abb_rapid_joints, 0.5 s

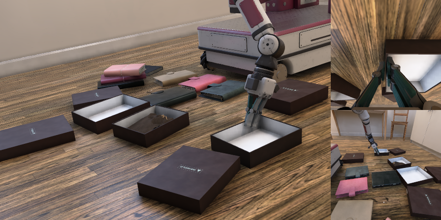R joints -47 114 39 38 79 -43 -68, 748 506 42, 43 1 -90, -3 100 0, 4. Torso joints 11. Camera 1501 1329 522, -45 -82 -35, -85 52 -12
MoveAbsJ [-47.2,114.5,38.9,38.2,78.8,-43.4,-68.1], vmax, fine, tool0;
g_MoveTo 4.3;
Set_torso [10.6];

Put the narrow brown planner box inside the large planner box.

MoveAbsJ [-45.6,110.8,37.6,44.8,77.3,-44.4,-64.3], vmax, fine, tool0;
g_MoveTo 0.0;
